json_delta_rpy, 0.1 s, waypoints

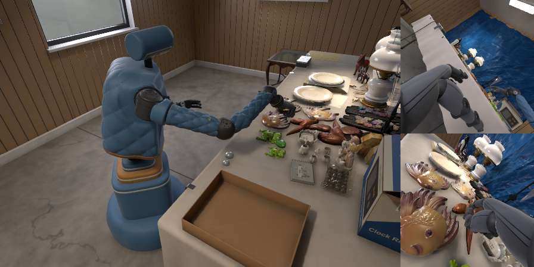R 800 -195 805, 14 2 -99, 98 10 14, 0, tips 35 77 94, 30 110 121, 6 40 65, -13 38 59. L 388 274 700, 33 -93 17, -93 -35 -9, 96, tips 17 13 122, 29 -106 123, 6 -107 125, -18 -107 121. Camera 160 -1148 1455, 16 81 -56, 98 -21 -3

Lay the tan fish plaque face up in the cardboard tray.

{"right": {"position": {"x": -0.9, "y": -0.5, "z": -4.2}, "rotation": {"roll": -0.5, "pitch": 2.2, "yaw": 0.0}, "thumb": {"thumb_x": 0.2, "thumb_y": 0.7, "thumb_z": -0.6}, "index": {"index_x": 0.4, "index_y": -0.2, "index_z": 0.2}, "middle": {"middle_x": 0.0, "middle_y": 0.0, "middle_z": -0.1}, "ring": {"ring_x": 0.3, "ring_y": 0.0, "ring_z": -0.1}}, "left": {"position": {"x": 0.2, "y": -0.4, "z": 0.0}, "rotation": {"roll": -0.2, "pitch": -0.1, "yaw": 0.0}, "index": {"index_x": 0.0, "index_y": 0.1, "index_z": 0.0}, "middle": {"middle_x": 0.0, "middle_y": 0.1, "middle_z": 0.0}}}
